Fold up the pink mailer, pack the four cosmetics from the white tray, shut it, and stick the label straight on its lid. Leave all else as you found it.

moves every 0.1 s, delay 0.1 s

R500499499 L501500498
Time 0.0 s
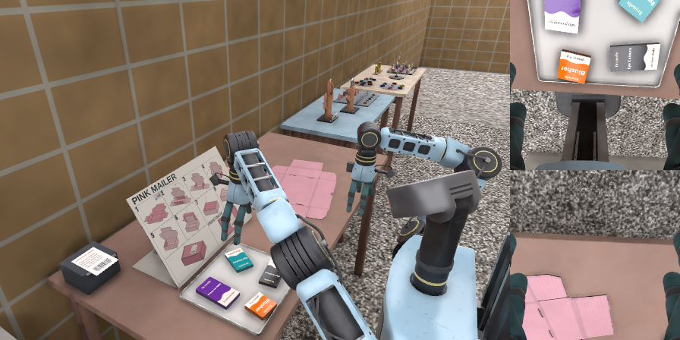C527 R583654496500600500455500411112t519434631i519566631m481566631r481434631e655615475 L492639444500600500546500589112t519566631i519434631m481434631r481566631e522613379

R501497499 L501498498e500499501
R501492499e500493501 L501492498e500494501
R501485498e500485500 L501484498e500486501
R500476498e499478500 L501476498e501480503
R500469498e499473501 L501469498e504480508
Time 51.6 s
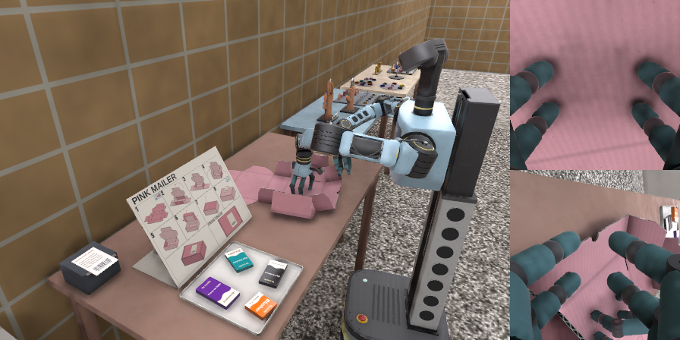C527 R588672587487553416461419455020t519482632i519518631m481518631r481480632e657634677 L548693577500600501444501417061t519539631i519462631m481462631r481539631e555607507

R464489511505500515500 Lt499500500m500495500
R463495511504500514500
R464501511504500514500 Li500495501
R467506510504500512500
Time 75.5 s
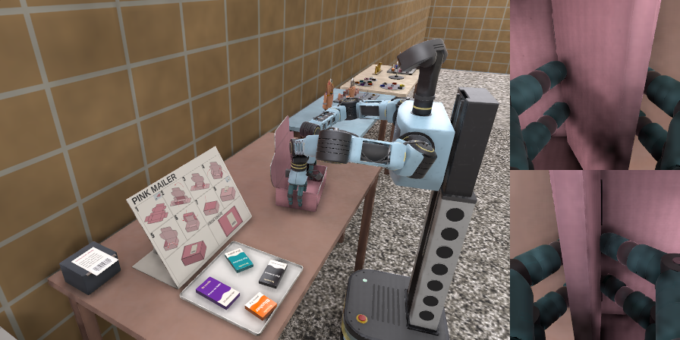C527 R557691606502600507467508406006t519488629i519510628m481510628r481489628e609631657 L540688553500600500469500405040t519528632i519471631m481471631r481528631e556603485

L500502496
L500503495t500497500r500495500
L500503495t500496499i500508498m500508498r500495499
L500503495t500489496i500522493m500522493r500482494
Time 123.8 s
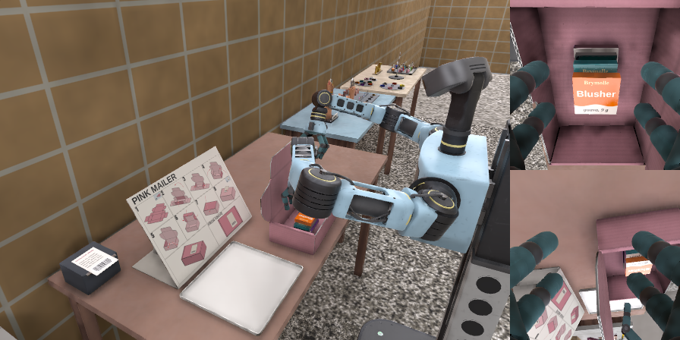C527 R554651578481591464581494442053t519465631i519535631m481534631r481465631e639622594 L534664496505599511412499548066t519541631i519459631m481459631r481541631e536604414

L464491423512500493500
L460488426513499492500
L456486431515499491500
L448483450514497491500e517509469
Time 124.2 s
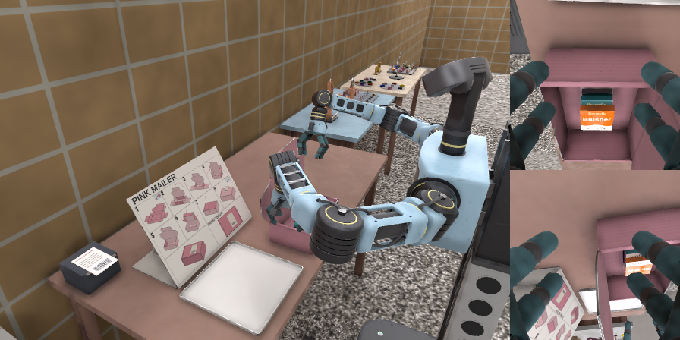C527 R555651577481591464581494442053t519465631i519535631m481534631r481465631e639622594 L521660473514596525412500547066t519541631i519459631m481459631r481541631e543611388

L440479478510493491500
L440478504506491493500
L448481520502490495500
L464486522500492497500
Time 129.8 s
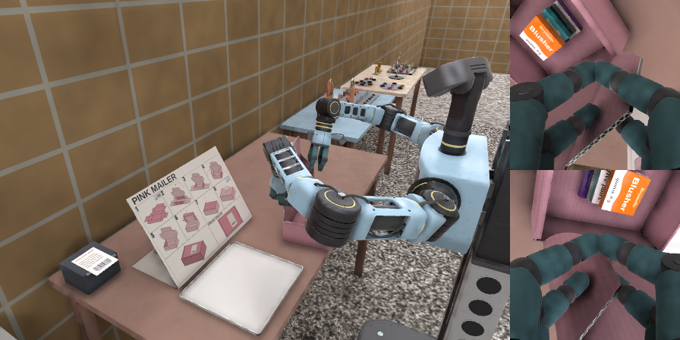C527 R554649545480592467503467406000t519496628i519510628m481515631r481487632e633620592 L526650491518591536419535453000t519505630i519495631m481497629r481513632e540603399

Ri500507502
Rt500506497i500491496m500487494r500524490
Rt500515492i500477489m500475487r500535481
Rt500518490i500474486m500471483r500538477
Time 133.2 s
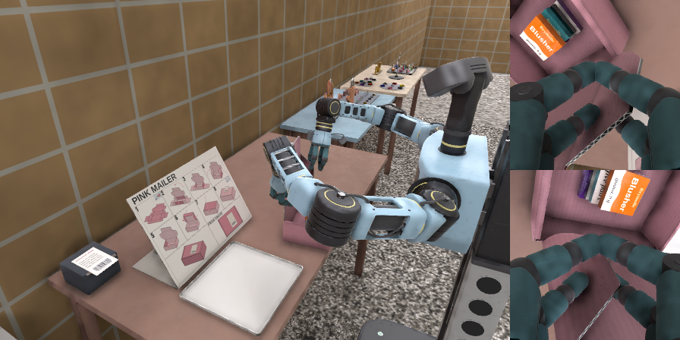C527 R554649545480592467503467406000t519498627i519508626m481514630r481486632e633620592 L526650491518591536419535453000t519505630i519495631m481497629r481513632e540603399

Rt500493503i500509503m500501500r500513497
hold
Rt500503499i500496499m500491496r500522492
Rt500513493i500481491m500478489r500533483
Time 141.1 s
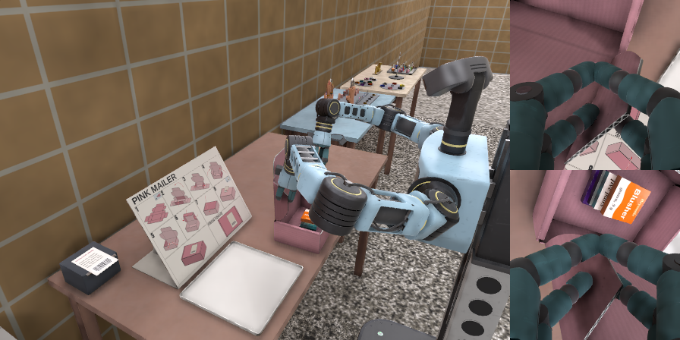C527 R554650544480592465505465406000t519498626i519508626m481515630r481490632e633621592 L524650496489592539468534411000t519505630i519495631m481496629r481513632e542597399

Rt500499501i500499500m500490496r500519491
Rt500493504i500509504m500501500r500509497
Rt500493503i500509503
Rt500495502m500499500
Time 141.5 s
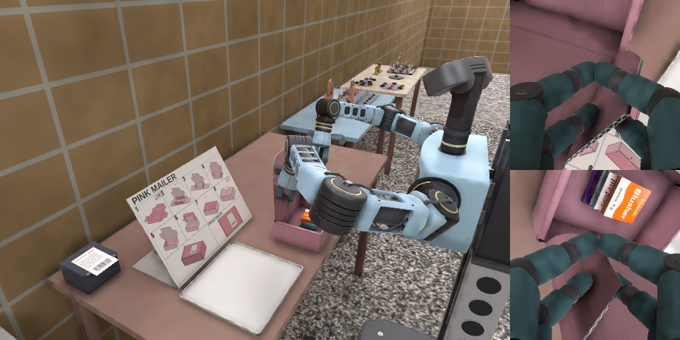C527 R554650544480592465505465406005t519493629i519514629m481517630r481490632e633621592 L524650496489592539468534411000t519505630i519495631m481496629r481513632e542597399

Rt500506497i500492496m500486495r500520490
Rt500515492i500478489m500475488r500531482
Rt500518490i500473486m500470484r500535477
Rt500512493i500481490m500472485
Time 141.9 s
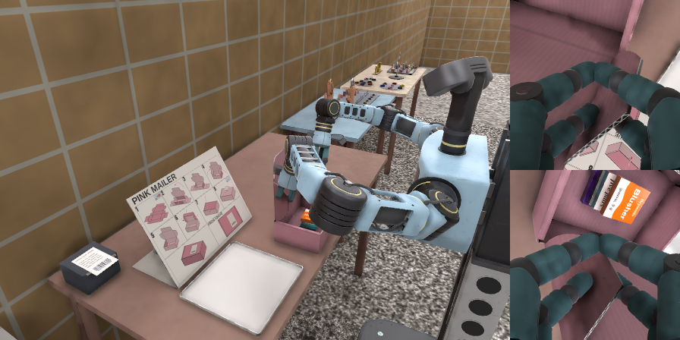C527 R554650544480592465505465406000t519497627i519509626m481516630r481490632e633621592 L524650496489592539468534411000t519505630i519495631m481496629r481513632e542597399

Rt500505497i500491496m500481491r500527485
Rt500499501i500501501m500491497r500518492
Rt500493503i500510504m500501500r500509497
Ri500509503
Rt500497502i500505502m500498499r500510496
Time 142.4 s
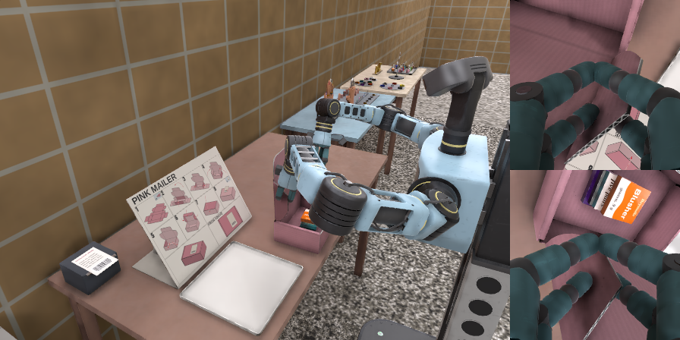C527 R554650544480592465505466406000t519495628i519510627m481516630r481490632e633621592 L524650496489592539468534411000t519505630i519495631m481496629r481513632e542597399

Rt500508497i500489495m500484494r500522489
Rt500517491i500475487m500473486r500533480
Rt500517490i500474486m500470484r500535477
Rt500512493i500481490m500472485r500535478 L498500499500504495500t500482489i500530479m500525483r500465478
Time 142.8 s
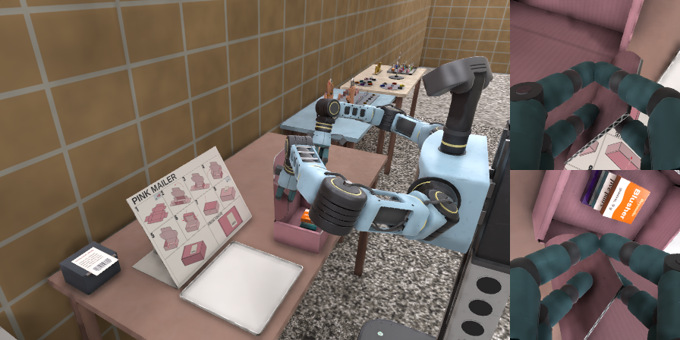C527 R554650544480592465505465406000t519497627i519509627m481516630r481490632e633621592 L524650496489592539468534411000t519505630i519495631m481496629r481513632e542597399

Rt500505497i500491495m500482491r500527485 L493499492498512483500t500491494i500518488m500514491r500476487
Rt500499500i500501500m500492496r500518492 L488498485498523477500t500505499i500499497m500497499r500494496
Rt500493503i500509503m500501500r500508497 L485499481501534485500t499513501i500488500m500486502r500505499
Ri500509503r500508497 L485501479505542499500t499513502i500487501m500486502r500506500
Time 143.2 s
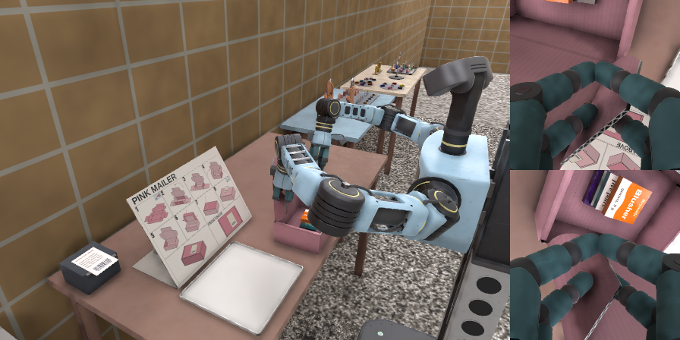C527 R554650544480592465505465406000t519496627i519509627m481515629r481491632e633621592 L522649493509593536461537415000t519507629i519494630m481493629r481513631e540601400

Rt500496502i500506502m500498500r500509497 L485502479508548511500t499513502m500486502r500507500
Rt500508496i500489495m500485494r500520489 L486503479509551517500t500509501m500492501r500505500
Rt500517491i500476488m500473487r500529481 L485503481510554520500m500498500r500504500e500508495
Rt500517490i500474486m500472484r500529479 L486503483511554521500m500502500r500503500
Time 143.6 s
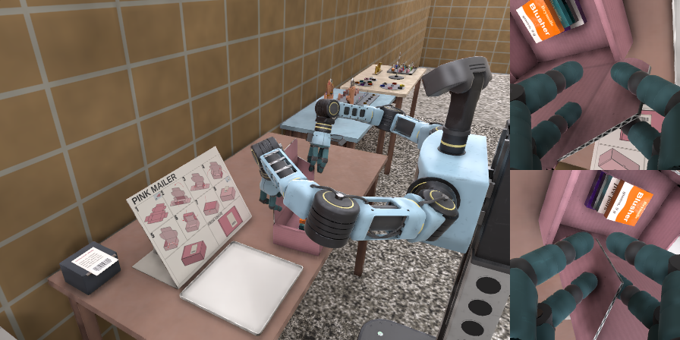C527 R554650543480591464506465407000t519496628i519511627m481515630r481496630e633621592 L517650487519591536421536450022t518521631i519483631m481480631r481520631e540605398

Rt500511493i500482490m500474486r500527481 L487503486510552521500t500496499i500506498m500507498r500493498
Rt500505498i500491496m500484493r500519489 L490502489509547519500t500490497i500514495m500515495r500483495
Rt500499501i500501500m500493497r500510495 L493501492507537515500t500484494i500522490m500522490r500474490
Rt500493504i500509504m500502501r500501500 L497500495505526510500i500519491r500476490
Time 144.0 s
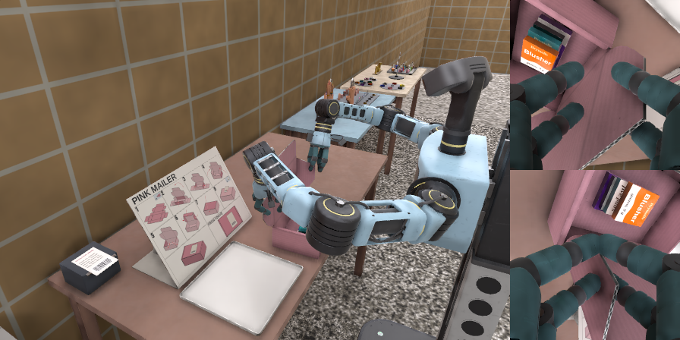C527 R554650543481591464506465407000t519497627i519509626m481513629r481497629e633621592 L512651482519591536402518505009t519515629i519490629m481488629r481517630e540607396

Ri500509503 Lt500495499i500509497m500509497r500485494
Rt500496501i500506502m500499500r500503499 L500499499t500501502i500501501m500502500r500492497
Rt500507495i500489495m500486494r500515491 L500499499501503501500t500503503i500497503m500499502r500496499
Rt500516490i500476487m500475487r500525483 Lt500504502i500495502m500496502r500498499
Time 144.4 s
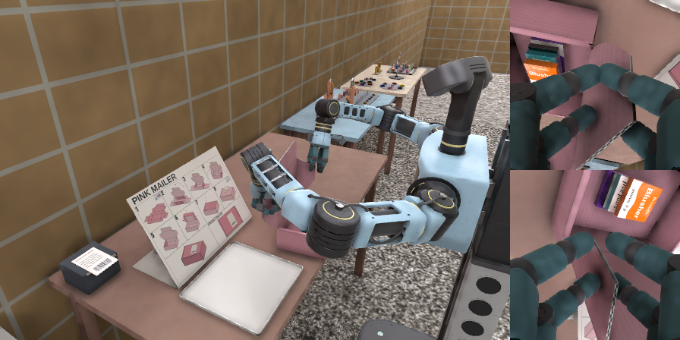C527 R554650543480591464507465407008t519492630i519516629m481515630r481497630e633621592 L511651482519591536403511522000t519510628i519496627m481493627r481512629e540608396

Rt500517491i500474486m500473485r500527481 Lt500504502i500494502m500495502r500499500
Rt500511494i500482490m500475486r500525483 L502499500500500500500t500505502i500494502m500495502r500499500
Rt500505498i500491496m500483492r500516490 Lm500495502r500501500
Rt500498501i500500501m500492497r500507496 Li500496502
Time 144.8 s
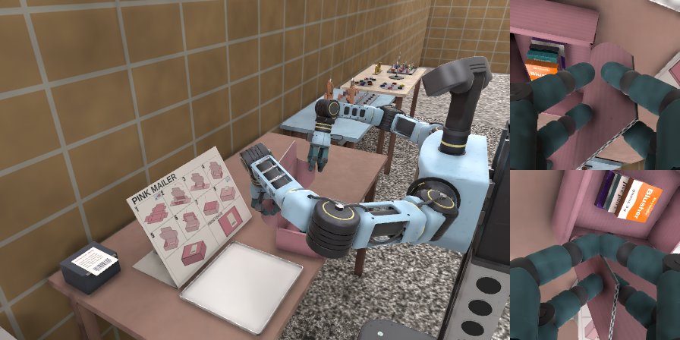C527 R554650543480591464506465407000t519498626i519508626m481514629r481500628e633621592 L511651482519591536403511523006t519513630i519490629m481489629r481514631e540608396

Rt500493503i500509503m500501500r500499500 Lt499503501m500497501
Rt500493503i500509503m500501500 Lr500499500
Rt500497502i500504502m500498500r500503499 Lm500498500r500499500
Rt500509497i500488495m500485494r500515492 Lt500502500i500499500
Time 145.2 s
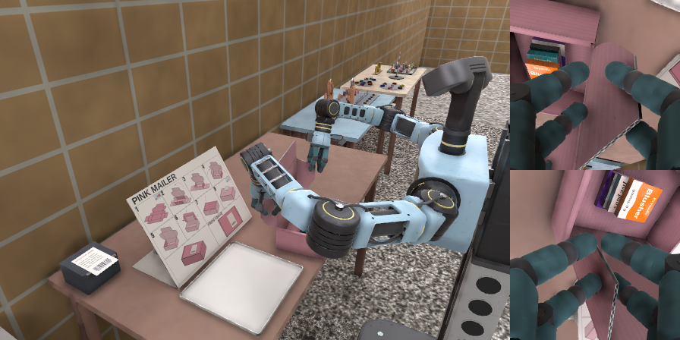C527 R554650543480591464507465407005t519493629i519514628m481515630r481497629e633621592 L511651482519591536403511523011t519515631i519488631m481486631r481516631e540608396

Rt500518491i500475487m500474486r500525483
Rt500517490i500475485m500473484r500526481 Li500499500
Rt500509494i500485492m500478488r500521486
Rt500503498i500494497m500487494r500513493
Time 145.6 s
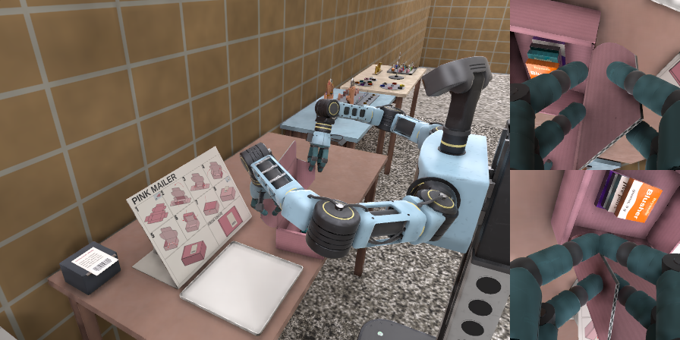C527 R554650543480591464506465407000t519497627i519508626m481514630r481500628e633621592 L511651482519591536403511523013t519516631i519487631m481485631r481517631e540608396

Rt500496502i500504502m500496499r500504499
Rt500493503i500509503m500501500r500499501
Lr500499499
Rt500499500i500502501m500496498r500504498
Rt500510495i500486494m500483492r500516490
Rt500518490i500474486m500472485r500526482
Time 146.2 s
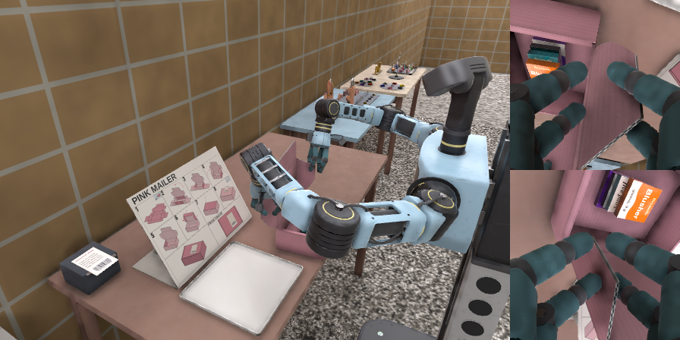C527 R554650543480591464507465407006t519492629i519515629m481516630r481498629e633621592 L511651482519591536403511523013t519516631i519487631m481485631r481517631e540608396

Rt500516491i500476486m500472485r500525481
Rt500510495i500484492m500477488r500522486
Rt500504498i500493497m500486493r500513492
Rt500497502i500503501m500495498r500504498
Rt500493503i500509503m500501500r500499500
hold
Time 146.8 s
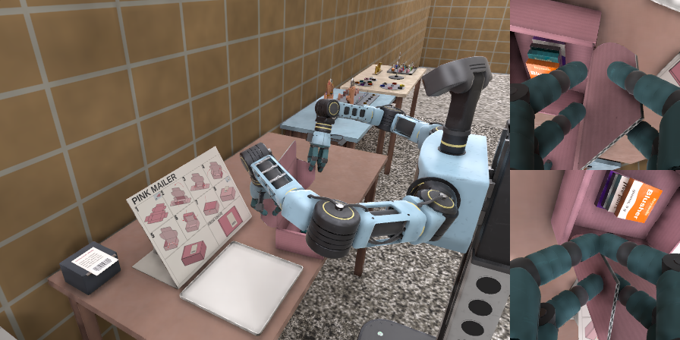C527 R554650543480591464506465407000t519496628i519510627m481515630r481499629e633621592 L511651482519591536403511523013t519516631i519487631m481485631r481518631e540608396

Rt500499500i500501501m500495498r500505498
Rt500511495i500485493m500482492r500517490
Rt500519489i500473485m500472484r500526481
Rt500516491i500476487m500473485r500525482
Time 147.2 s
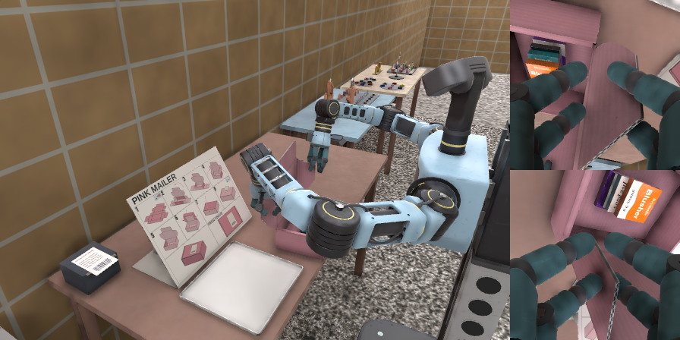C527 R554650543480591464507465407000t519497627i519509627m481515629r481500628e633621592 L511651482519591536403511523013t519516631i519487631m481485631r481518631e540608396

Rt500510495i500484492m500476488r500521486
Rt500503499i500493497m500485494r500513493
Rt500497501i500503501m500495498r500504498
Rt500493503i500509503m500501500r500499501
hold
Rt500500501i500501500m500495498r500504498
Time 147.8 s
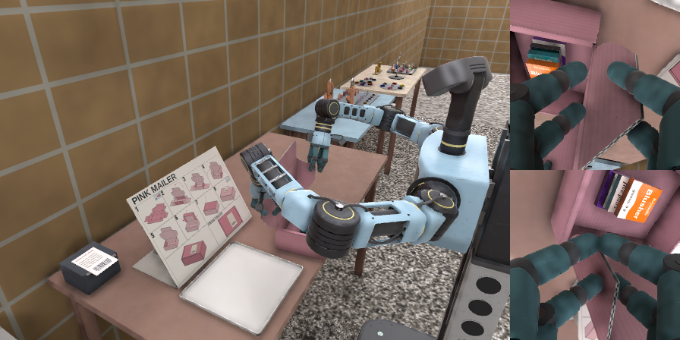C527 R554650543480591464507465407003t519493629i519513628m481516630r481499629e633621592 L511651482519591536403511523013t519516631i519487631m481485631r481518631e540608396

Rt500511495i500485493m500482492r500516490
Rt500519489i500473485m500471484r500526481
Rt500515491i500477487m500472485r500525482
Rt500510494i500484492m500476488r500521486
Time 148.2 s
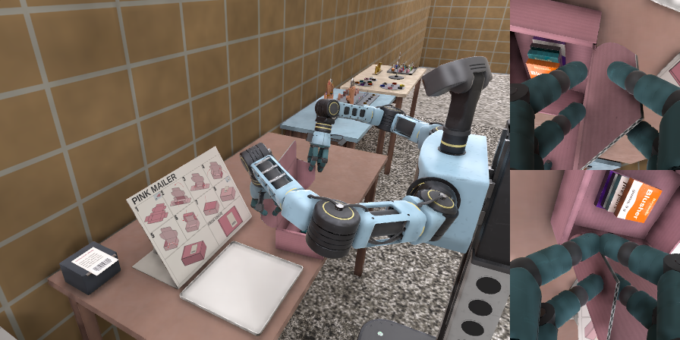C527 R554650543480591464506465407000t519498627i519509626m481514630r481500628e633621592 L511651482519591536403511523013t519516631i519487631m481485631r481518631e540608396

Rt500503499i500493498m500485494r500513493
Rt500497501i500503501m500495498r500504498
Rt500493503i500509503m500501500r500498501
hold
Rt500499500i500501500m500494498r500504498
Rt500511495i500485494m500482492r500516491
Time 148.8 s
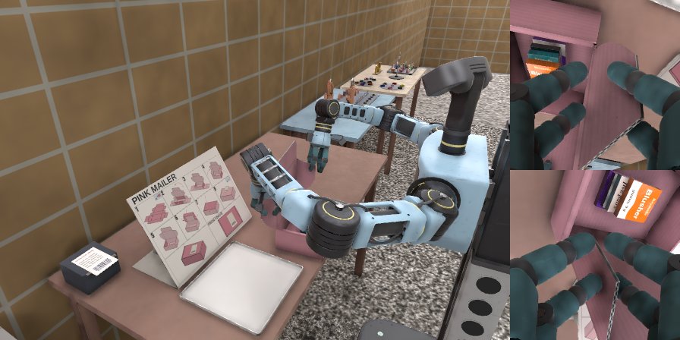C527 R554650543480591464507465407007t519492629i519516629m481516630r481498629e633621592 L511651482519591536403511523013t519516631i519487631m481485631r481518631e540608396

Rt500519489i500473485m500471484r500526481
Rt500516491i500476487r500525482
Rt500511493i500482490m500475486r500522484
Rt500504498i500492496m500483492r500514491
Rt500498501i500501500m500493497r500506497
Rt500493503i500509503m500501500r500498501
hold
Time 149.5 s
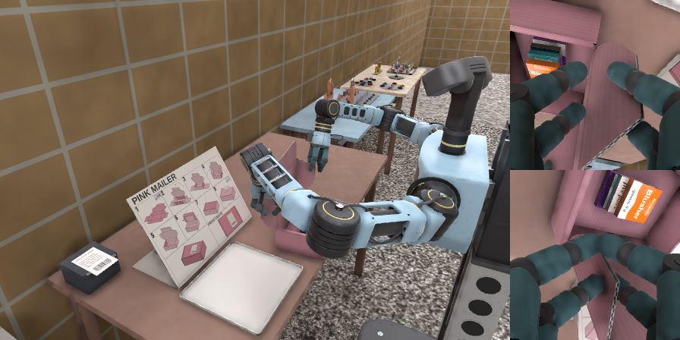C527 R554650543480591464506465407000t519496627i519510627m481515630r481500628e633621592 L511651482519591536403511523013t519516631i519487631m481485631r481518631e540608396

Rt500498501i500504502m500497499r500502499
Rt500509496i500488495m500484493r500514492
Rt500517491i500475487m500473486r500524484
Rt500516490i500475486m500472484r500525482
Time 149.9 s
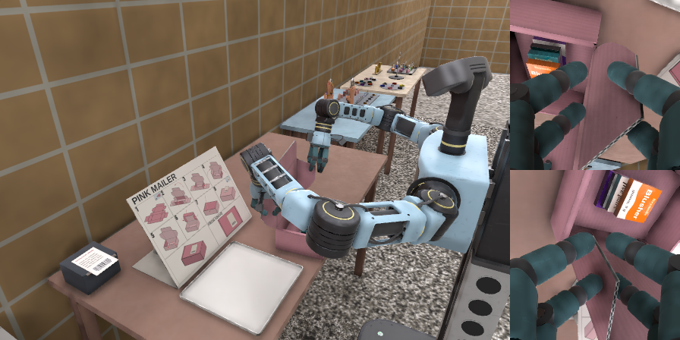C527 R554650543480591464507465407003t519494629i519514628m481515630r481499628e633621592 L511651482519591536403511523013t519516631i519487631m481485631r481518631e540608396

Rt500511493i500482490m500475486r500522484
R501499500t500504498i500491496m500483493r500514492 L500499498500500501500i500499500m500499500
R502500502t500498501i500501500m500493497r500505497 L499500493501500503500t500502501i500497501m500497501r500499500
R503500504t500493503i500509503m500501500r500498501 L498500487502500504500t500504501i500493501m500495501r500503500
R503500505i500509503 L501500481501499503500t500505500i500492500m500494500r500504500
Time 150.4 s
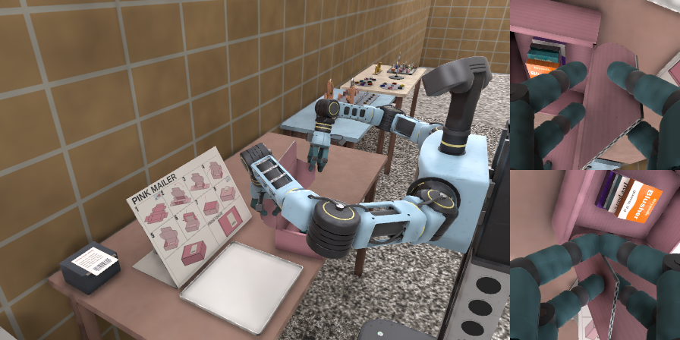C527 R554650544480591464507465407000t519496627i519510627m481515630r481500628e633621592 L511651481518591536403510523015t519517631i519485631m481483631r481518631e541608394

R503500504t500497502i500505502m500498499r500500501 L505499478500498501500t500505500
R503500503t500508497i500489496m500485494r500513493 L509499480500497499500t500505500m500497500r500503500
R502500503t500517492i500475488m500474487r500523485 L511499485499496498500t500502500r500501500
R502500502t500517490i500474486m500472485r500525482 L509499491
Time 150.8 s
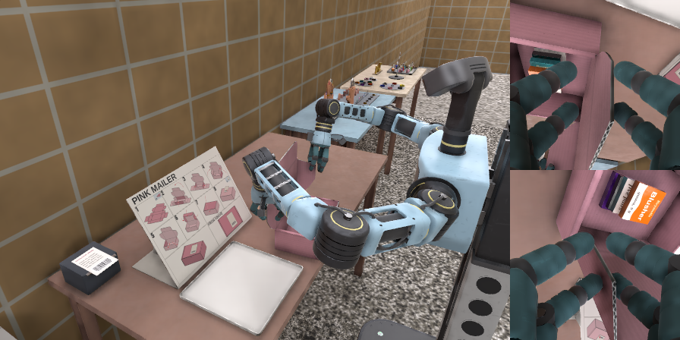C527 R554650545480591464507465407000t519496628i519511628m481515630r481500628e634621592 L512651474516591538402508520028t519523631i519478631m481478631r481522631e544610388

Rt500512492i500481489r500523483 Lt500499500
Rt500505497i500490495m500482492r500514491
Rt500499501i500500499m500491497r500506497
Rt500493503i500509503m500501500r500497501
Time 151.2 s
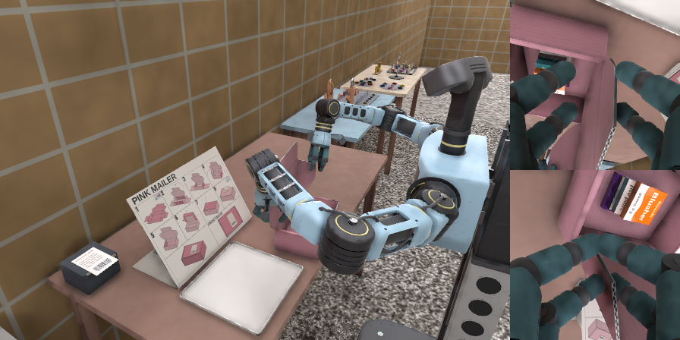C527 R555650546480591464507465407000t519497627i519509627m481515630r481501628e634621592 L514651473516591537402510518028t519522631i519478631m481478631r481522631e544610387

Ri500509503
Rt500497501i500504502m500497499r500501500
Rt500508496i500488495m500483493r500513492
Rt500517491i500475487m500472486r500523484
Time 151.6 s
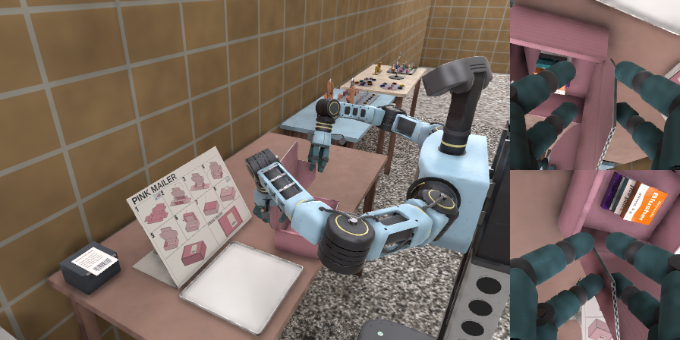C527 R555650546480591464507465407004t519494629i519514629m481516630r481500628e634621592 L514651473516591537402510518028t519522631i519478631m481478631r481522631e544610387

Rt500517490i500475485m500472484r500524482
Rt500511494i500483490m500475486r500522485
Rt500504498i500492496m500483492r500514492
Rt500498501i500501501m500493497r500505498
Rt500493503i500509503m500501500r500498501
Ri500509503
Rt500499500i500502500m500494498r500503498
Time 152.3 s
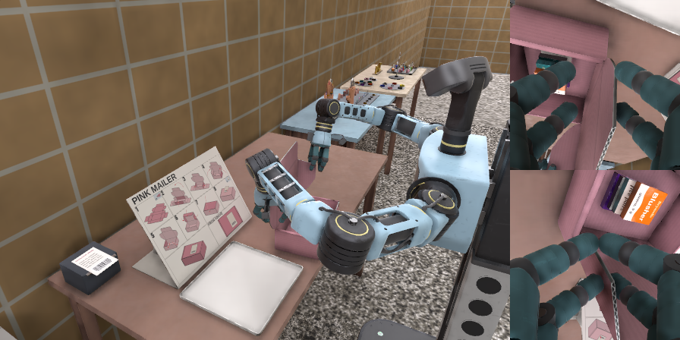C527 R555650546480591464507465407005t519493629i519514629m481516630r481499629e634621592 L514651473516591537402510518028t519522631i519478631m481478631r481522631e544610387

Rt500510495i500486494m500481492r500515491
Rt500518489i500473485m500471484r500525482
Rt500516491i500476487r500524483
Rt500508496i500487494m500480490r500517489
